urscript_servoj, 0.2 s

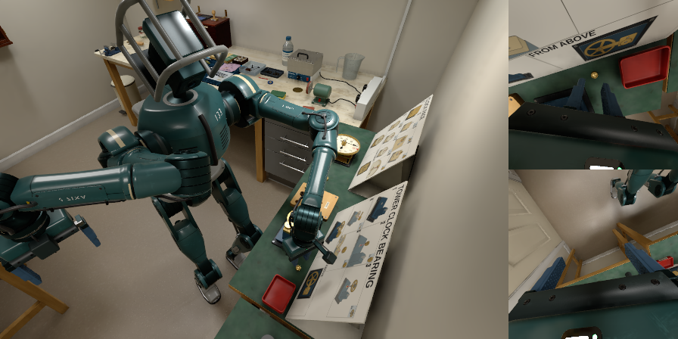R joints 111 -15 68 125 57 99 63, 212 -438 1151, 0 0 -100, 0 100 0, 110. L joints 93 12 -106 77 -84 76 47, 504 22 915, 0 0 -100, -29 -96 0, 31. Torso joints 411. Base. Camera 694 -318 1671, -53 47 -71, 69 72 -3
servoj([1.9342, -0.2571, 1.1836, 2.1883, 1.0032, 1.7287, 1.0947]) # right
rq_move(0) # right
servoj([1.6192, 0.2067, -1.8508, 1.3410, -1.4628, 1.3230, 0.8246]) # left
rq_move(184) # left
set_torso([0.411])
set_base([0.000, 0.000, 0.0000])

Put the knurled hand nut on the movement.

servoj([1.9344, -0.2563, 1.1844, 2.1879, 1.0033, 1.7287, 1.0944]) # right
servoj([1.5924, 0.1975, -1.8624, 1.3225, -1.4828, 1.2983, 0.8204]) # left
